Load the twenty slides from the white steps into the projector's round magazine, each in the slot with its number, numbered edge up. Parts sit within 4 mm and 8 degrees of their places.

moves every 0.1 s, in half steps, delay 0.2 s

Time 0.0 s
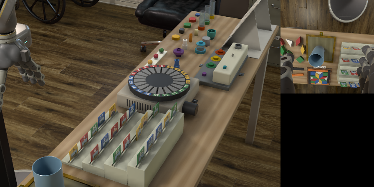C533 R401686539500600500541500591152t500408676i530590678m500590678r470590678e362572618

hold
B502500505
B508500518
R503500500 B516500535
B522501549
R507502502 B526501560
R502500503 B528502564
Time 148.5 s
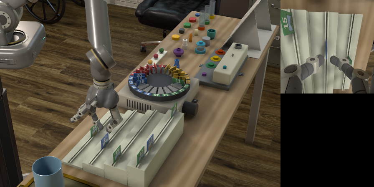C533 R464746573500600501411499545012t500481675i530619662m500516678r470624657e446604640

R496512491
R499504498500500500500
hold
hold
hold
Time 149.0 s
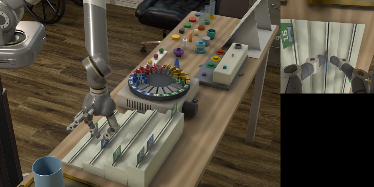C533 R462749568500600500410500543012t500481675i530619662m500516678r470624657e448608634

R499510503
R499518503
R501522502
R502520499t500503500m500496500
R500514500t500504500m500495500
R500506500m500495500
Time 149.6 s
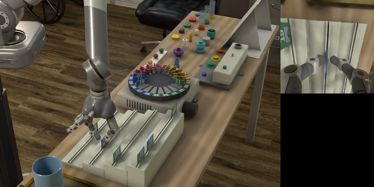C533 R462753569500600500410500543012t500481675i530619662m500516678r470624657e449609633

Rt500504500m500495500
Rt500504500m500495500
Rt500504501m500495500
Rt500501500m500497499
Rt500505497i500504497m500490495r500496503
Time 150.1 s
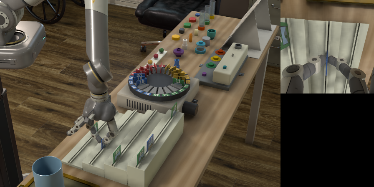C533 R462755569500600500410500543002t500485676i530619662m500511678r470624657e450611632

R500488500t500509495i500499500m500484492r500493506
R502476505t500510495i500495504m500483491r500492506
R511466526500502500500t500511495i500492506m500483492r500492506
R522464549501504502500t500510496i500492506r500492506
R533464571501508502500i500492505r500492505
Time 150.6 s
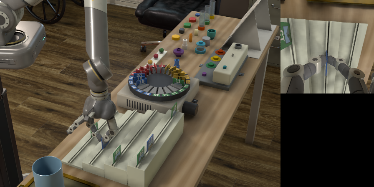C533 R462752569500600500410500543000t500487675i530618663m500508678r470618662e449609633

R537468584501510502500i500492505r500492505
R541472589501510502500i500492505r500492505
R542476591502510504500i500492505r500492505
R542480591502510504500r500492505
R543482593503510503500r500492504
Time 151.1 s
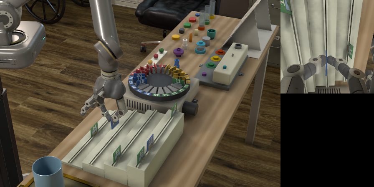C533 R471743589499600501413499550000t500487675i530606671m500508678r470607670e444602651

R543482593503510501500
R545482592503510501500
R543484593503512503500r500497501
R542486591503512503500
R542490591501510502500
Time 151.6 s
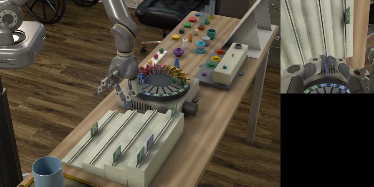C533 R483737615497600502419496558000t500487675i530600675m500508678r470596676e438600668

R542492591501510502500
R540494587503510501500
R536500578503508501500
R528508560503506501500
R521514543
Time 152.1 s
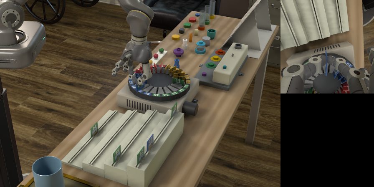C533 R495734640495600504426494567000t500487675i530600675m500508678r470594676e435602680

R510516522
R502516505
R500510500
hold
hold
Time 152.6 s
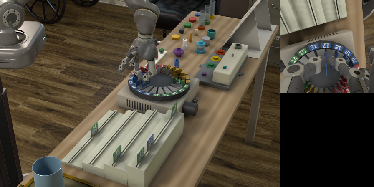C533 R499738651495600505428493569000t500487675i530600675m500508678r470594676e436606684

R499500498
hold
hold
R500502500
R498504501
R498508501502500499500
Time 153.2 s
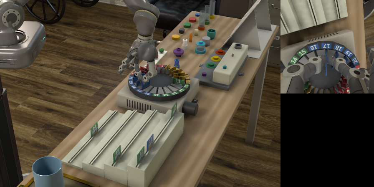C533 R499738650495600505428493569000t500487675i530600675m500508678r470594676e436607684

R498510501
R499512498
R500512500
R501510502
R500510500
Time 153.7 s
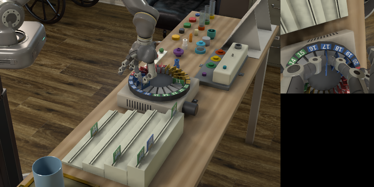C533 R499741651495600506428492569000t500487675i530600675m500508678r470594676e437608684

R500510500
R500512500
R500512500
R500510500
R500508500
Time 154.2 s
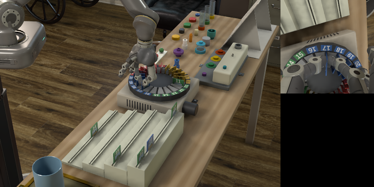C533 R499744651495600506428492569000t500487675i530600675m500508678r470594676e439609684

hold
hold
hold
Rt500505498m500492497
Rt500499500m500499500
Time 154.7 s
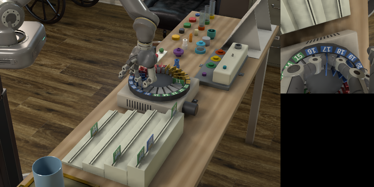C533 R499746651495600506428492569000t500487675i530600675m500508678r470594676e439610684

Rt500498500m500501500
Rt500497500m500502500
Rm500502499
hold
Ri500503498m500503500r500504498
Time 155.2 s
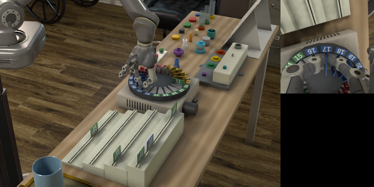C533 R499746651495600506428492569001t500485675i530600675m500510678r470594676e439610684

Ri500513491m500503500r500515492
R499496498i500515491r500517491
R501492497i500516489m500502500r500516490
R502486499i500513490r500515490
R500480500i500509492r500512491
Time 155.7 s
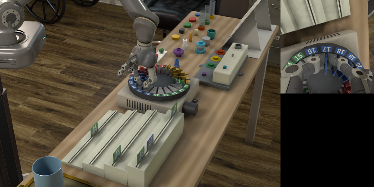C533 R499745651495600506428492569006t500484675i530610668m500513678r470606670e439610684

R501474487t500497500i500506495m500502500r500509493
R501470462500498500500
R502472436500494500500r500505496
R502478414500492500500
R504482404499492498500r500503497
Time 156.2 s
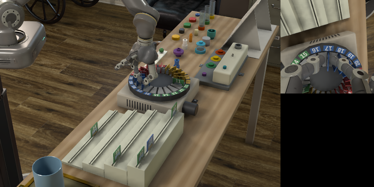C533 R500739647495600506427493568010t500482675i530625657m500516678r470621660e438607682

R505484402497492497500r500501499
R502486401497490499500
R502488401497490499500
R504490400498492496500
R502492401499492498500
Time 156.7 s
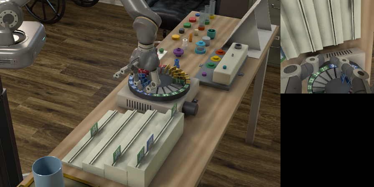C533 R500734621496600504422494562012t500481675i530624657m500516678r470625657e443606669

R503494403497490499500
R505496402497490497500
R505496402497492497500
R502496401499492498500
R502498401498492496500
